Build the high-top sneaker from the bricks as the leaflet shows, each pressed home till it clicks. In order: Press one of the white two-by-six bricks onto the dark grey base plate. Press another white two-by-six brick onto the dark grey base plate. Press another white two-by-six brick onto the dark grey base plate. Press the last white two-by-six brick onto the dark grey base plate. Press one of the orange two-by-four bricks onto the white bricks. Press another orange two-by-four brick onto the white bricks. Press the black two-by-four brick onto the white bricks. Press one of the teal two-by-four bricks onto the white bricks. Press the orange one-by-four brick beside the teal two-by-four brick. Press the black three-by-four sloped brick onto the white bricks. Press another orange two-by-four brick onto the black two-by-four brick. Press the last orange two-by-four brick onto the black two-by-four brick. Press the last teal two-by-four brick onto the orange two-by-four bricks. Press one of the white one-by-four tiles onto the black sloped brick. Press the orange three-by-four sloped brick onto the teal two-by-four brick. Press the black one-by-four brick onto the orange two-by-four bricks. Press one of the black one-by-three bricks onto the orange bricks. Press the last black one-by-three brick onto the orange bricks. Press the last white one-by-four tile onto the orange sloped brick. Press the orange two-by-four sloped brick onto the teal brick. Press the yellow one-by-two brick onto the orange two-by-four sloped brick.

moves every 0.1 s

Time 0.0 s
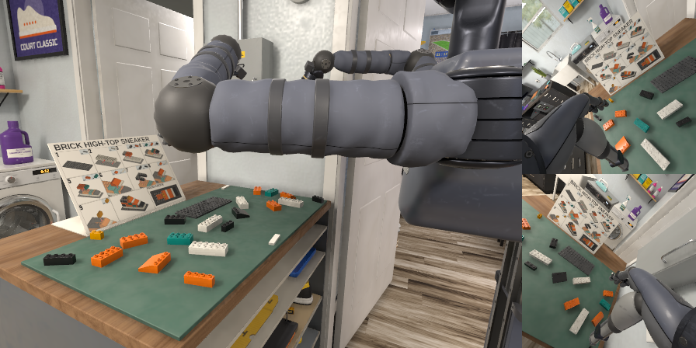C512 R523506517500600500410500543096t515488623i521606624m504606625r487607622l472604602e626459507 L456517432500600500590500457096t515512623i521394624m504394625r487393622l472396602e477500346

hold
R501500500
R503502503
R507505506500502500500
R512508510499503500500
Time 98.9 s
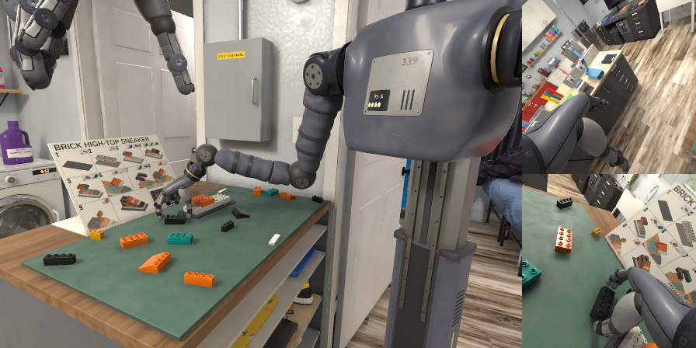C512 R429582478500600500400500493071t515503625i524590625m506590625r490540566l478539560e531548485 L467491319500600500583500555096t515512623i521394624m504394625r487393622l472396602e551474292

R500507500m500495500
Rt500504500i500495500m500495500
Rt500504500i500497500m500497500
Rt500504500i500497500
Rt500514499i500493500m500493499r500501498l501500498
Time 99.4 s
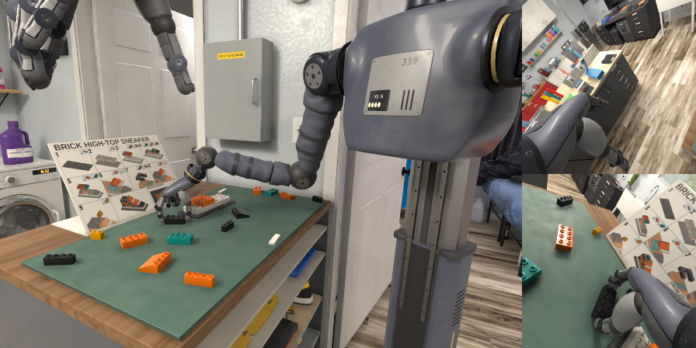C512 R429584478500600500400500493061t515508624i524584625m506585625r490540566l478539560e532548485 L467491319500600500583500555096t515512623i521394624m504394625r487393622l472396602e551474292

Rt501524497i499488499m500488497r500500497
Rl501500497
R501499501t501519498m500490498r500500497
R502494503500502500500t501514499i500492500m500493499r500500497l501500497
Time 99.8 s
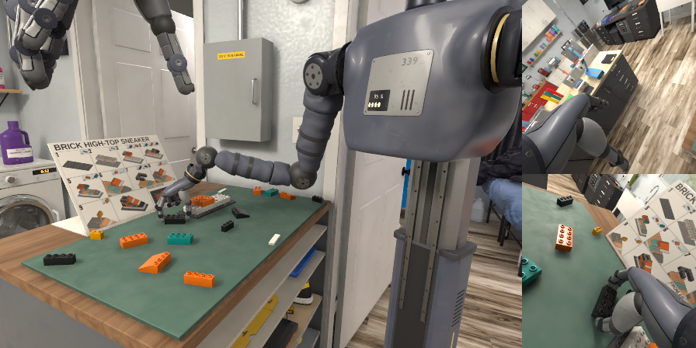C512 R429583478500600500400500493058t515510624i524583625m506583625r490540563l479539557e532548485 L467491319500600500583500555096t515512623i521394624m504394625r487393622l472396602e551474292

R503487506501505500500t501510500i500494500m500494500r500500497
R506479513502511501500t501507500i500495500m500496500r500500497l500500498
R510475520502518501500t500506500i499496500m500496500r500500497l500500498
R514479527503524501500t500505500m500497500r500501498l500501499e508506487
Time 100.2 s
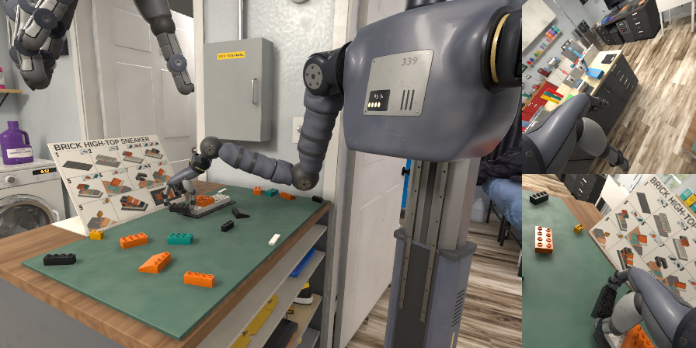C512 R433574485499600503401498514060t515508625i524583625m506583625r490540559l479539554e533549484 L467491319500600500583500555096t515512623i521394624m504394625r487393622l472396602e551474292

R515485530505526502500i500497500
R513490527505524501500t500507500i500496500r499502500l500501500
R510493522503520500500t500509500m500496499
R507496516502514500500r499501499l500501499
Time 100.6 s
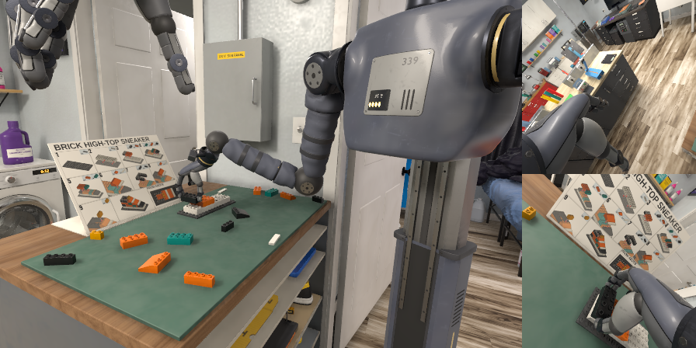C512 R438570496499600508411495546060t515508625i524583626m506583626r490542559l479541553e536551478 L467491319500600500583500555096t515512623i521394624m504394625r487393622l472396602e551474292

R505499510502508500500
R502502505502504500500i499495500
R501504501r500501499l500500499
hold
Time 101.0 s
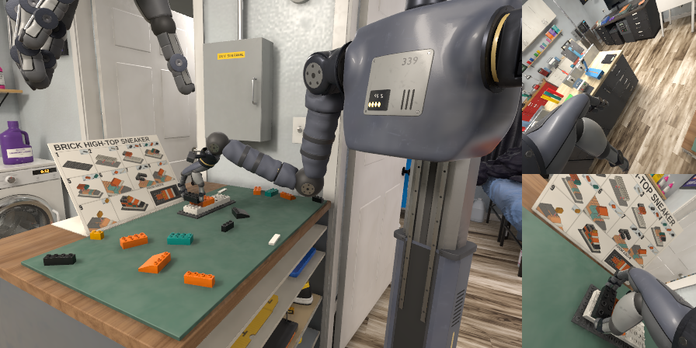C512 R439571498499599510414494550060t515508625i523583626m506583625r490542558l478541552e536552477 L467491319500600500583500555096t515512623i521394624m504394625r487393622l472396602e551474292

Rt501510499r500501499
Rm500495499
Rr500501499
R500501500499500500500t501508500m500496500r500500499
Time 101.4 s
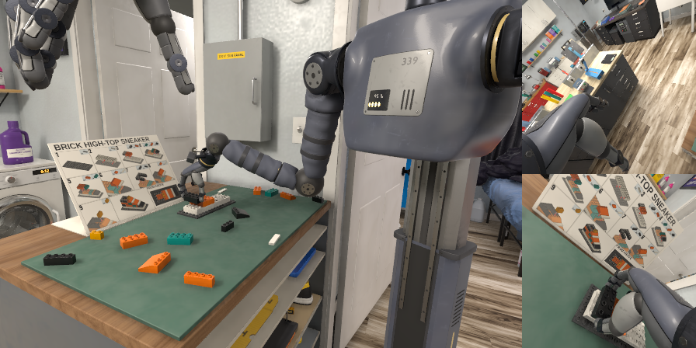C512 R439571498500599510414494550059t515508624i523583626m506583625r490543557l478541552e536552477 L467491319500600500583500555096t515512623i521394624m504394625r487393622l472396602e551474292

R499506501498500500500t500506500i500496500m500497500r500499500
R497511501497500500500t500505500i500497500m500498500r500499502l501500501
R498512501t500505500i500498500r500499503l501499502
R500509501499500500500t500504500r500499503l501499503
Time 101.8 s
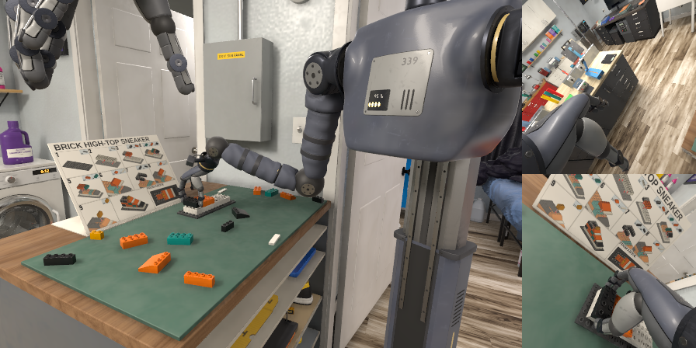C512 R438575498500600507414496550060t516508624i524583626m506583626r490542559l479541553e536552476 L467491319500600500583500555096t515512623i521394624m504394625r487393622l472396602e551474292

R500504501t500505500r500499503
R500501502t500506500
R499500503t500507500i500497499
R499500503499500500500r500500499
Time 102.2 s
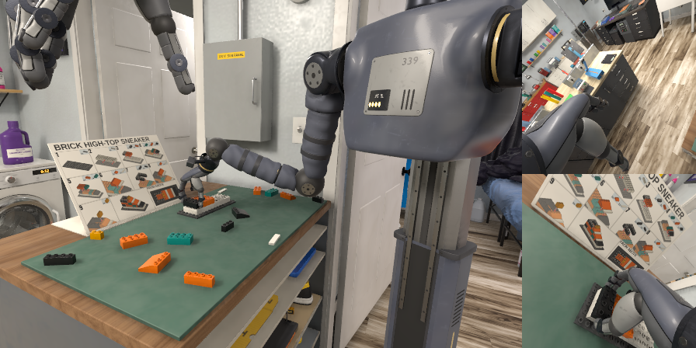C512 R438576499500600507414496550060t515508624i524583625m506583626r490541561l479540555e536552477 L467491318500600500583500555096t515512623i521394624m504394625r487393622l472396602e551474292

R500501503496500500500i500497500
R500501503494501500500t500506500
R500501502494501500500t500505500
R500501501495500500500t500504500i500498500m500498500
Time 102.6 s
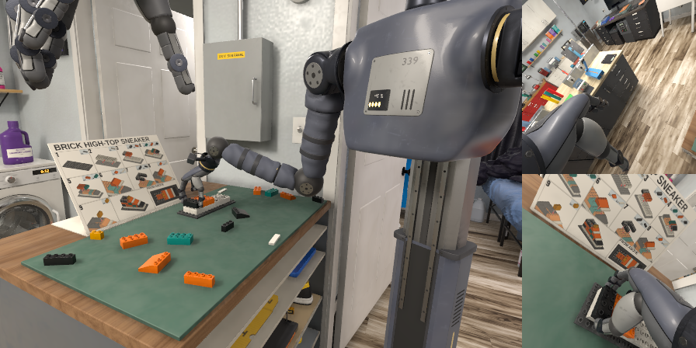C512 R438576500499600498414500551060t515508624i524583626m506583625r490541560l479540555e536552477 L467491319500600500583500555096t515512623i521394624m504394625r487393622l472396602e551474292

R500501500497500500500t500501500i500499500m500499500
R500500500t500499500i500501500m500501500
R500500500499500500500t500498500i500502500m500502500
R500498500t500497500i500504500m500504500
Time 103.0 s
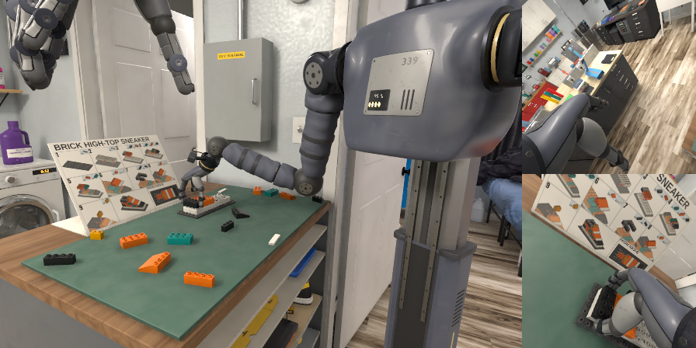C512 R438576500499600496414502551063t515506624i524584626m506585626r490541560l479540555e535552477 L467491319500600500583500555096t515512623i521394624m504394625r487393622l472396602e551474292

R500494500
R500489500t500499500i500503500m500503500r500500502l500500501
R500488500502499500500l500499502
R500489499504499499500t500505500i500496500m500496500r500499506l500499505
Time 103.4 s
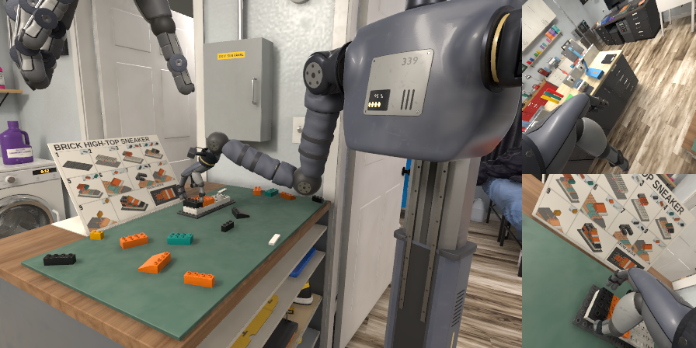C512 R438572500500600498414501550068t515505624i524588626m507588626r490541562l478539556e534551478 L467491319500600500583500555096t515512623i521394624m504394625r487393622l472396602e551474292

R501493499t500513500i500489500m500488500
R501497500t500513500i500489500m500488500
Rt500512500i500488500m500488500r500500501
R501499500t500510500i500488500m500487500
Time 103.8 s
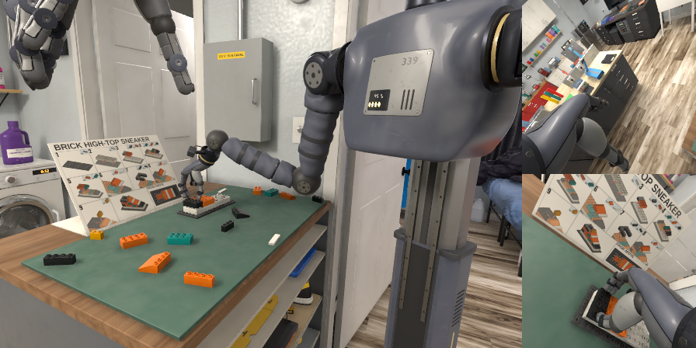C512 R438571500500600500414501550040t515519624i524574626m506574626r490540566l478539560e534551479 L467491319500600500583500555096t515512623i521394624m504394625r487393622l472396602e551474292

Rt500509500i500487500m500487500
R501500500t500509500i500494500m500494500
R501500500t500505500i500497500
Rt501510497i499493498m500493497r500500499l501500499
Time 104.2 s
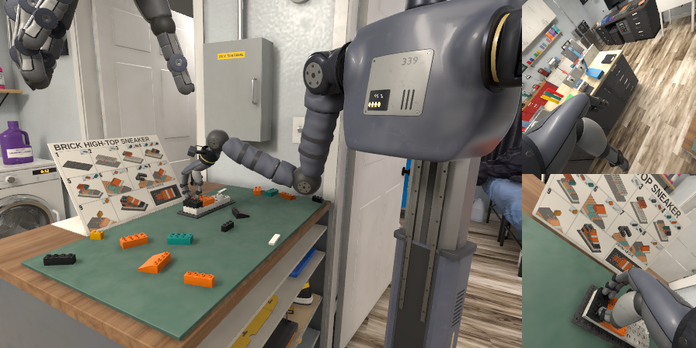C512 R439571500500600500414500550022t515528624i524565626m507565626r490540566l478539560e534551479 L467491319500600500583500555096t515512623i521394624m504394625r487393622l472396602e551474292

Rt500502500i500497500m500497500r500501500l501500500
Rt500506499i499496499m500496499r500500499l500500499
Rt501516495i499493497m499494497r500500497l500500498
Rt499500500i500499500m499500500r499500500l499500500
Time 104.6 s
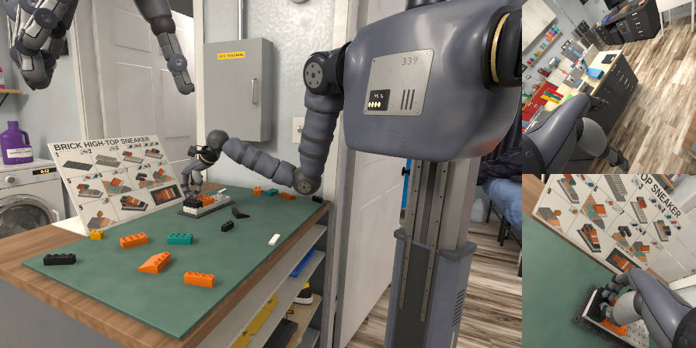C512 R439571500500600500414500550003t516540621i523557623m506558623r490540564l479539558e534551479 L467491319500600500583500555096t515512623i521394624m504394625r487393622l472396602e551474292

Ri501503501m500503501r500500501l500500501
Rt499490503
R500502500
R500505500
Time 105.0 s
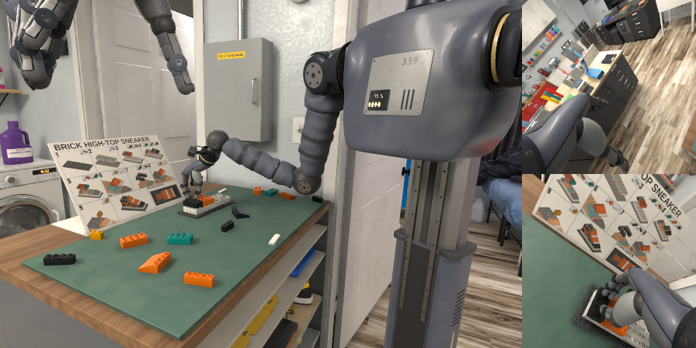C512 R439571500500600500414500550016t515531624i524562625m506562625r490540566l478539560e534551479 L467491319500600500583500555096t515512623i521394624m504394625r487393622l472396602e551474292

R500511500
R501515500
R502517499
R502520499t500503500i500501500
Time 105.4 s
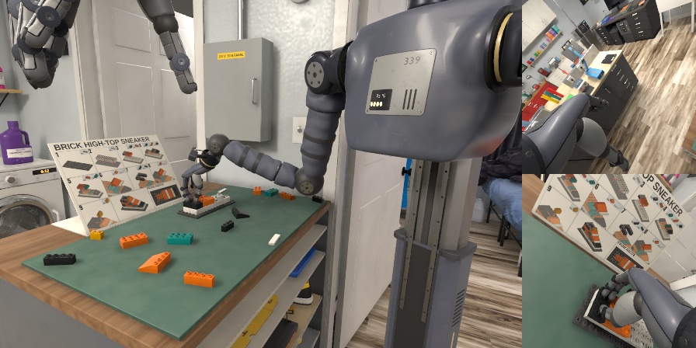C512 R439574500498600501414498550015t515531624i524561625m506562624r490540566l478539560e535551478 L468491318500600500583500555096t515512623i521394624m504394625r487393622l472396602e551474292

R501518500t501506499i499498500m500498500r500500498l501500498
R501519500r500500497
R501518500l501500497
R501516500r500500497
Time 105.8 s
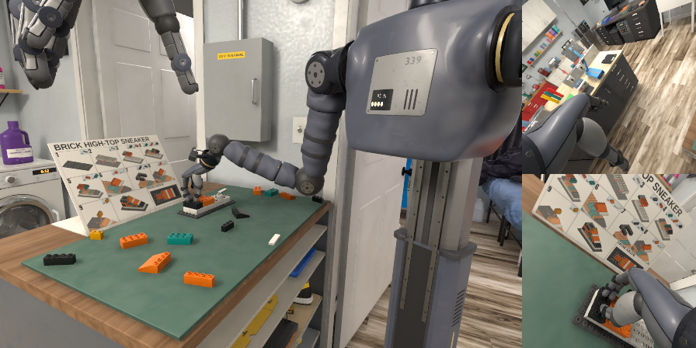C512 R439574500498600500414498550013t515533623i523561625m506562624r490540563l479539557e535551478 L468491318500600500583500555096t515512623i521394624m504394625r487393622l472396602e551474292

R501507500r500501498l500501498
R501497500
R501491500t500494501i500506501m500506502r500501500l500501500
R502486500t499479502i501519501m500519502r500500502l500500502
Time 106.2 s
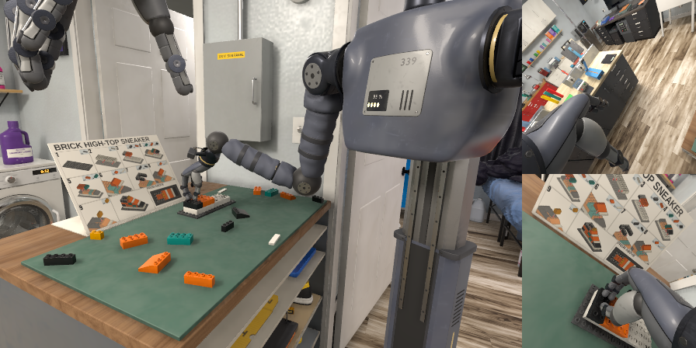C512 R439572500500600500414501550015t516533624i523563626m506564625r490541562l479540556e535551478 L467491319500600500583500555096t515512623i521394624m504394625r487393622l472396602e551474292

R502484499t499469501i501527500m500527501l500499503
R501486499t500474500i500523499m500522500r500500502
R499493500t500485499r500500502
R499498501l500500501
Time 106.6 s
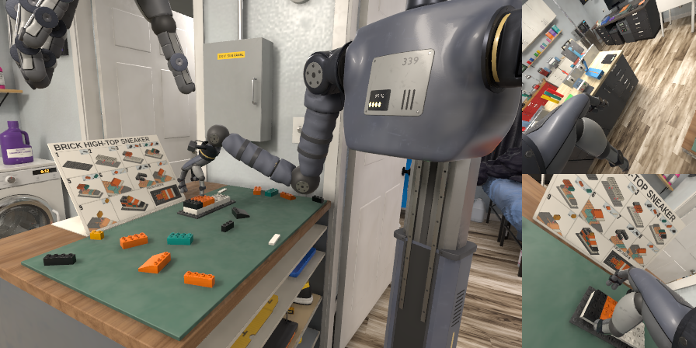C512 R439567500500600500414500550070t515505624i524589625m506589626r490541565l479539559e533551479 L467491318500600500583500555096t515512623i521394624m504394625r487393622l472396602e551474292

Ri500501500r500500502
hold
hold
hold
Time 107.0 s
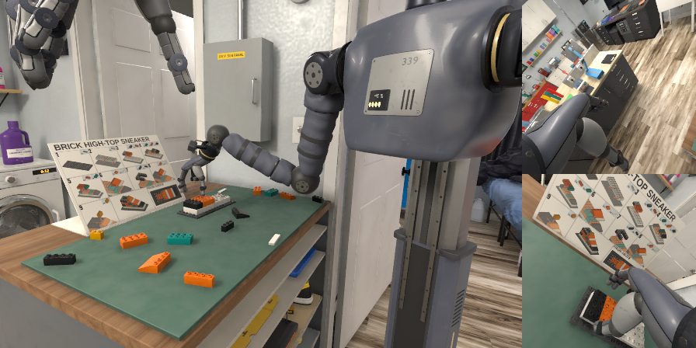C512 R439567500500600500414500550071t515504624i524590625m506590626r490541566l478539559e533551479 L467491319500600500583500555096t515512623i521394624m504394625r487393622l472396602e551474292

R506500506500505500500
R515500515500510500500
R527500526500517500500
R537500534500524500500
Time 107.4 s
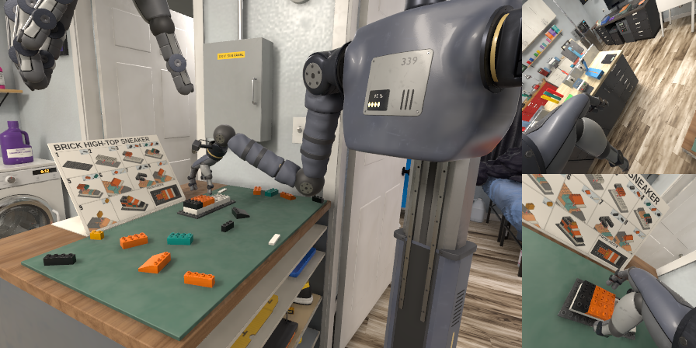C512 R447567508500600499425500566071t515504624i524590625m506590626r490541566l478539559e537551478 L467491319500600500583500555096t515512623i521394624m504394625r487393622l472396602e551474292

R543501540500529500500
R545501542500530500500e517503493
R545503543501531499500e514502496
R545504544501531499500
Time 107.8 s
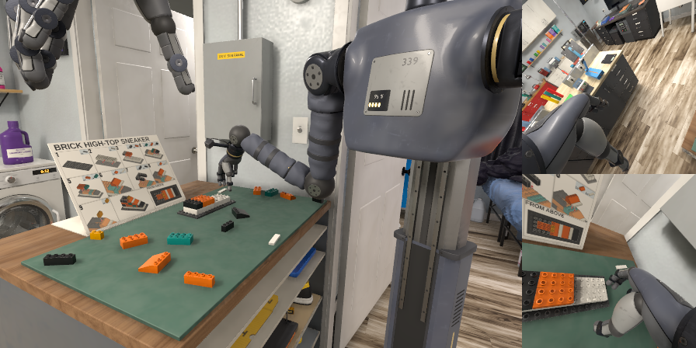C512 R467568526500600500462500593071t515504624i524590625m506590626r490541566l478539559e544553475 L467491319500600500583500555096t515512623i521394624m504394625r487393622l472396602e551474292

R546505544500531500500
R546506544500531500500
R546508544501531499500
R545509543501530499500e498498507
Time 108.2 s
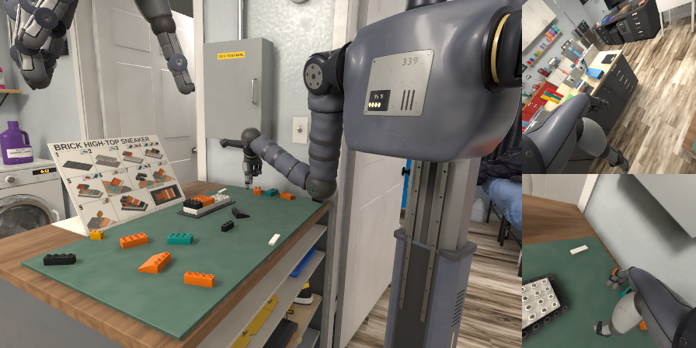C512 R488571545499600500508500600071t515504624i524590625m506590626r490541566l478539559e545553473 L467491318500600500583500555096t515512623i521394624m504394625r487393622l472396602e551474292

R544509542500530499500e497497510
R542509541500529499500e494496512
R536509535500525500500
R529508528501520500500
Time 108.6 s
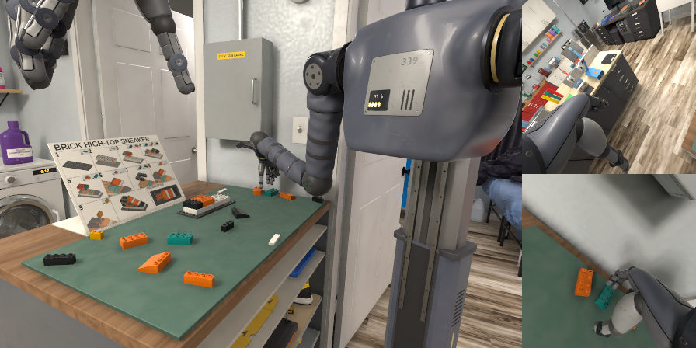C512 R505575561499600499546501589071t515504624i524590625m506590626r490541566l478539559e543552478 L467491319500600500583500555096t515512623i521394624m504394625r487393622l472396602e551474292

R520505520501514499500
R513504513500509499500
R507504506
R502504501501501500500
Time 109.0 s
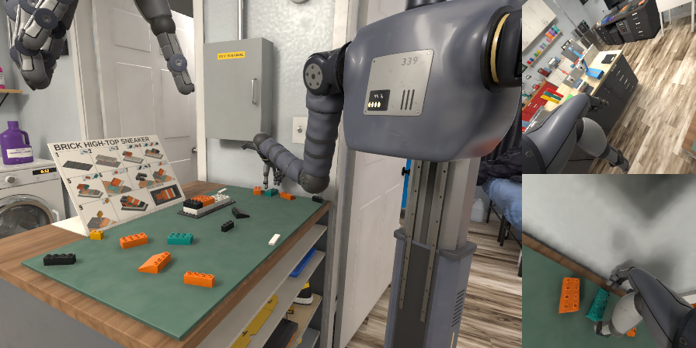C512 R510576565500600500556500583071t515504624i524590625m506590626r490541566l478539559e541551481 L467491319500600500583500555096t515512623i521394624m504394625r487393622l472396602e551474292

R500503500
R500501500500500500500
R500500500
hold
R500501500
R500507500
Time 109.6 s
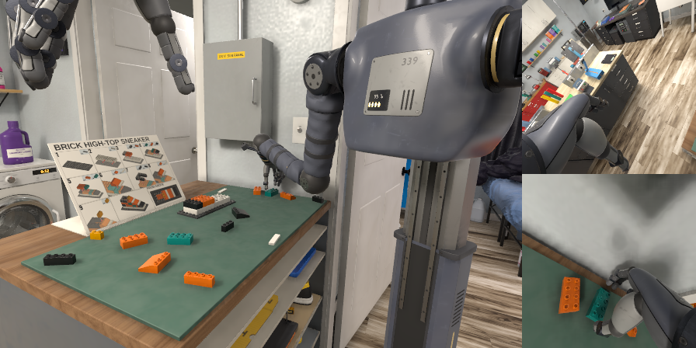C512 R510577566500600500556500583071t515504624i524590625m506590626r490541566l478539559e541551481 L467491319500600500583500555096t515512623i521394624m504394625r487393622l472396602e551474292

R500514500500500499500
R500515500
R500512500t500506500i500495500m500496500
R499506500i500494500m500495500
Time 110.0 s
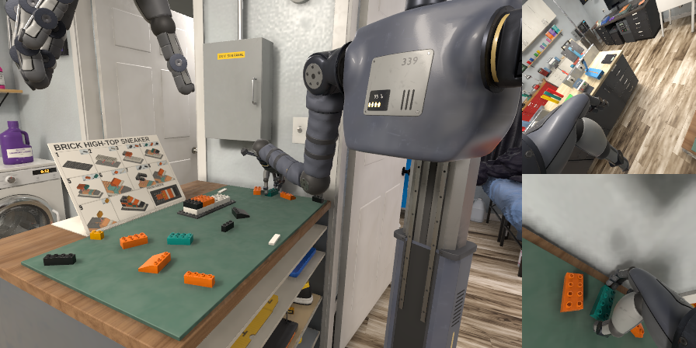C512 R510583566501600500556500583070t515505624i524589625m506589626r490541566l478539559e541551479 L467491319500600500583500555096t515512623i521394624m504394625r487393622l472396602e551474292

R500503500m500495500
Rt500504500m500498499
R500499499t501512500i500495500m500496499r500500498l500500498
R497492497500497500500t501519499i499491500m500493499r500500497l501500497
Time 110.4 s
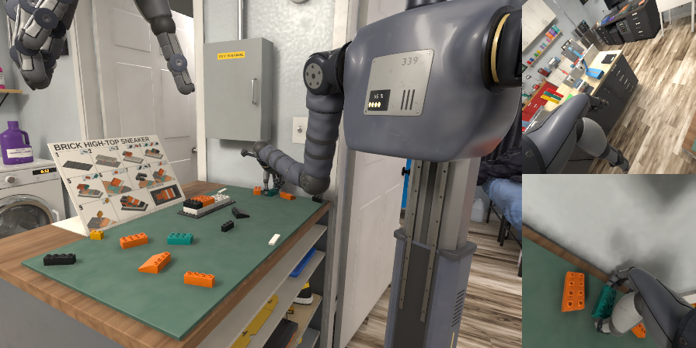C512 R510583565501600500556500583061t515509624i524585625m506585625r490541566l478539559e541551479 L467491319500600500583500555096t515512623i521394624m504394625r487393622l472396602e551474292

R491485493500493500500t501517499
R482478485501485500500t500514499m500492499r499500497l501501497e509501498
R472476477501477501500t500511499i500493500m500494500r499500497
R463483470501469502500t500509499i500494500m500495500l500500498
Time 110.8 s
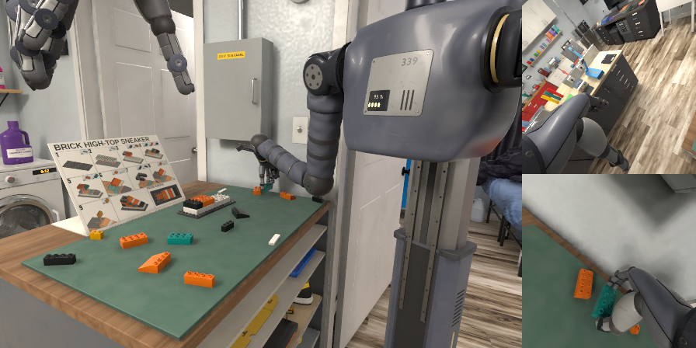C512 R502575560500600501537499593059t515511625i523584625m506585625r490541562l479540555e544552478 L467491319500600500583500555096t515512623i521394624m504394625r487393622l472396602e551474292

R457491465501464502500t500508500i500495500m500496500r500500497l500500498
R454495463501462502500t501507500i500496500m500497500l500500498e517500494
R454496463500461502500t501506500r500501497l500501498e516498501
R454497464500461503500e512497506
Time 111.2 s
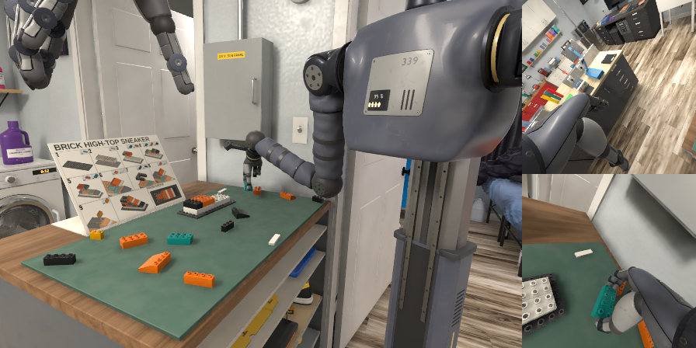C512 R482572544497600502482498598060t515510625i524584625m507585626r490541559l478540553e551552475 L467491318500600500583500555096t515512623i521394624m504394625r487393622l472396602e551474292

R455497464500462503500t501508500e508496510
R455496465499463503500r500501499e504494515
R457496467499465503500i499495500
R464497472499470503500m500496499
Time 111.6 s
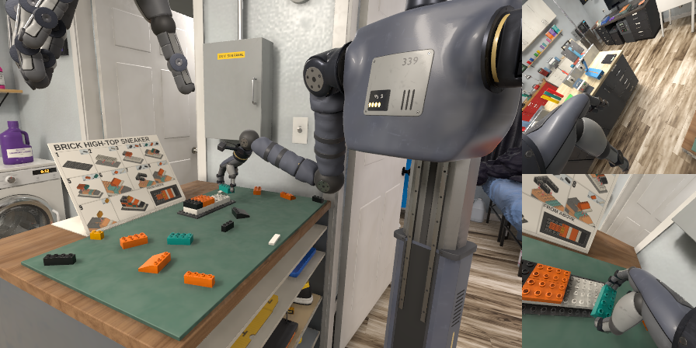C512 R463570529493600499433496574060t515510625i524584625m507585626r490542557l478541552e552550481 L467491319500600500583500555096t515512623i521394624m504394625r487393622l472396602e551474292

R471498477499475502500t500511499i499494500m500495499r500501499l500501499
R479499484499482502500t500512499
R487500491499489501500i500494500
R493502496499495501500t501511499r500501499
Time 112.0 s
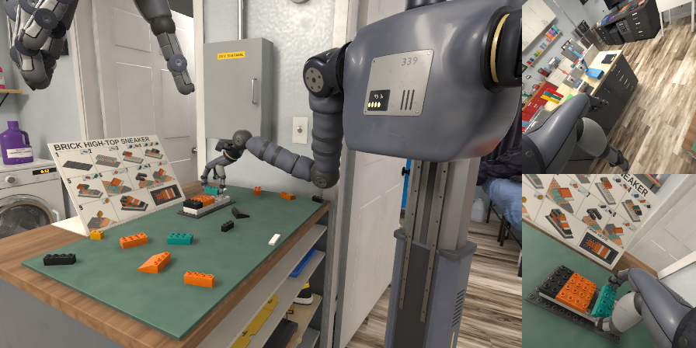C512 R453570521492600496415495552059t515510625i524584626m507585625r490543557l478542551e550547487 L467491319500600500583500555096t515512623i521394624m504394625r487393622l472396602e551474292

R498504499t501509499
R500503500i500495500m499496500
Rt500508500m499497500
R500500500t500507500i499496500m500498500r500499501
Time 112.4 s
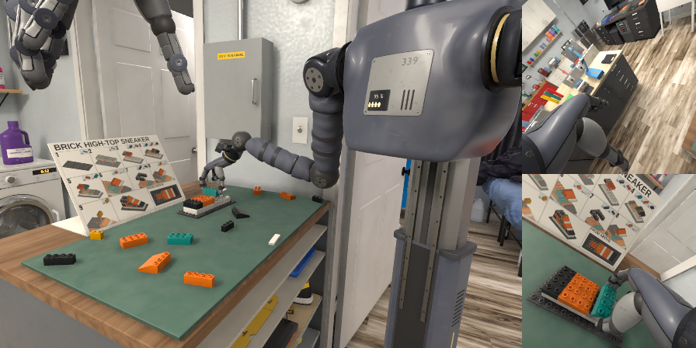C512 R452571521491600495414495551060t515510624i524584626m506585626r490543556l478542551e550548487 L467491319500600500583500555096t515512623i521394624m504394625r487393622l472396602e551474292

Rt500506500i499497500l501499501
R500501500r500499502l501499502
R500506500499500501500t501508500i500496500m500497500
R500512499498500501500t501509500i500495500
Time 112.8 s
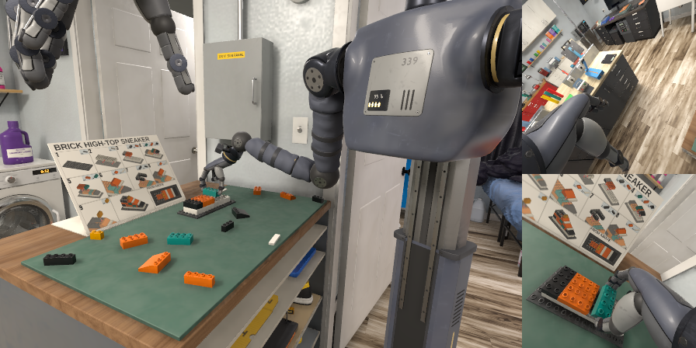C512 R452572521491599495414495551060t515510624i523584626m506585626r490542558l479541553e550548486 L467491319500600500583500555096t515512623i521394624m504394625r487393622l472396602e551474292

R500512499m500496499r500500499l500500499
R500508500l500501499
R499504500r499501498
R498502500t500510499l500501499
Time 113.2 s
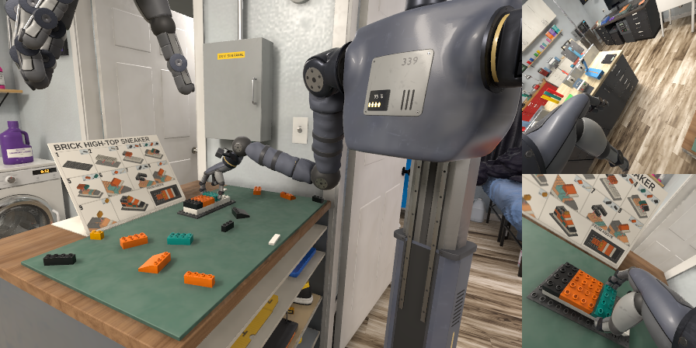C512 R452576521490599493414495551060t516510625i524584626m507584625r490542557l478542552e550548485 L467491319500600500583500555096t515512623i521394624m504394625r487393622l472396602e551474292

R497501500
R497501499
R497502499501500497500
R497502499503500495500t500509500
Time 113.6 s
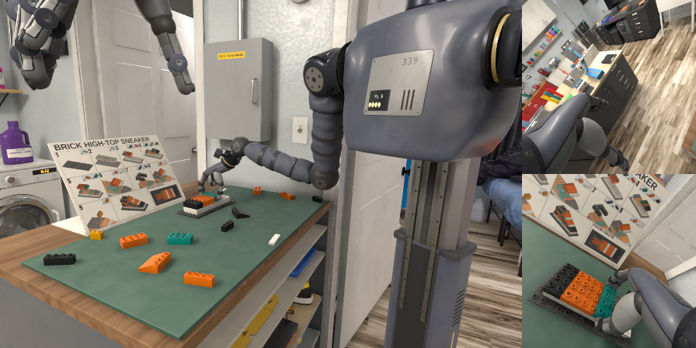C512 R451576520492600494414497551060t515510624i524584626m507584625r489543556l478542551e549548485 L467491319500600500583500555096t515512623i521394624m504394625r487393622l472396602e551474292

R498502499504500495500t500508500m500497500
R499502499503500495500t500506500i500497500m500498500
Rt500502500i500499500m500499500
R500501500t500499500i500501500m500501500
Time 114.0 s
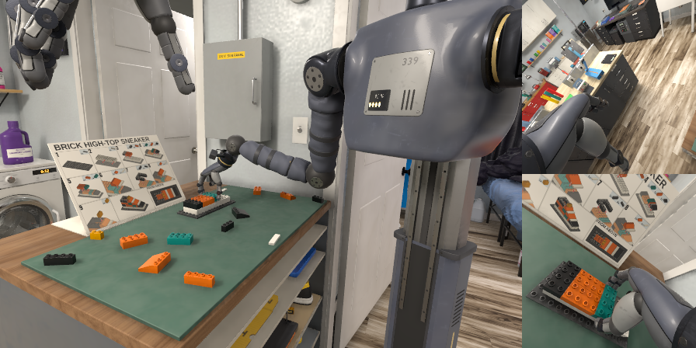C512 R451576520499600498414500551060t515509624i524584626m507585625r489543556l478542551e546548487 L467491318500600500583500555096t515512623i521394624m504394625r487393622l472396602e551474292

R500500500t500498500i500502500m500502500
R500499500t500497500i500503500m500503500
R500494500
R500489500i500501500r500500501l500500501
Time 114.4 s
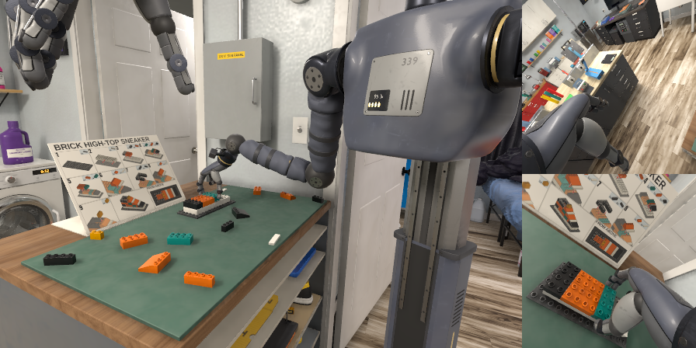C512 R451575520499600498414500551066t515506624i524587626m507588625r489543556l478542551e546548487 L467491319500600500583500555096t515512623i521394624m504394625r487393622l472396602e551474292

R500487500501500499500r500500502l500498503
R500489500502499499500r501497504l501497505
R500493499i500501500r500499504l501499504
Rr501497504l500500502
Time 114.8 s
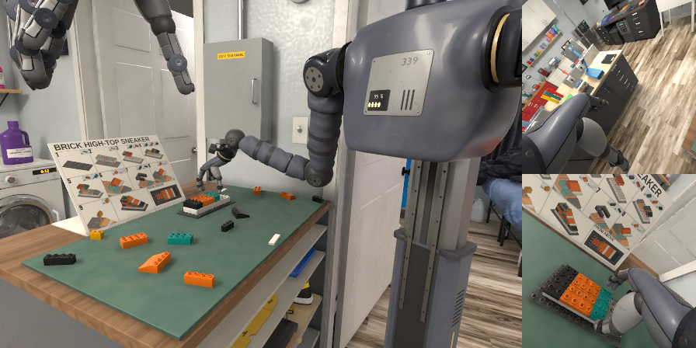C512 R451571520500600500414500550067t515506624i524588626m507588625r490541561l478540556e546547488 L467491319500600500583500555096t515512623i521394624m504394625r487393622l472396602e551474292

Rr500498503l500500502
Rt500504500i500497500m500496500r500499505l501499504
Rt500512500i500489500m500488500l501499503
Rt500512500m500488500
